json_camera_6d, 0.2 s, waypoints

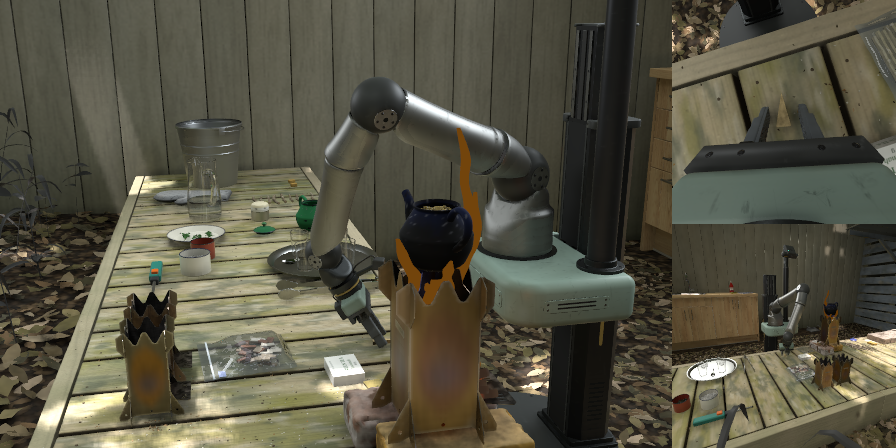R 95 240 1559, 54 81 22, -2 28 -96, 41. Base. Camera 679, -2 -96 -28
{"arm": {"position": [0.095, 0.240, 1.559], "rotation": [0.839, -0.517, -0.171, -0.025, 0.277, -0.961], "gripper": 0.041}, "base": [0.000, 0.000, 0.000]}

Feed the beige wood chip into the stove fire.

{"arm": {"position": [0.094, 0.240, 1.559], "rotation": [0.836, -0.524, -0.162, -0.016, 0.273, -0.962], "gripper": 0.014}, "base": [0.000, 0.000, 0.000]}
